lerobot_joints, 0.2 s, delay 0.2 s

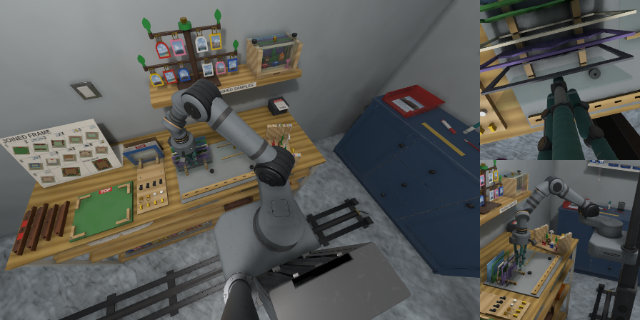R joints 17 -58 50 91 -12 45 1, 526 231 121, 1 0 -100, 49 -87 0, 22. Torso joints 863. Camera 6 145 863, 51 -18 -84, -34 -94 0
{"j1.pos": 16.6, "j2.pos": -58.0, "j3.pos": 50.4, "j4.pos": 90.8, "j5.pos": -12.1, "j6.pos": 44.6, "j7.pos": 0.5, "grip.pos": 17, "t1.pos": 863.4}

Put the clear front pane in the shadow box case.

{"j1.pos": 16.7, "j2.pos": -58.0, "j3.pos": 50.5, "j4.pos": 90.8, "j5.pos": -12.0, "j6.pos": 44.6, "j7.pos": 0.0, "grip.pos": 0, "t1.pos": 863.4}
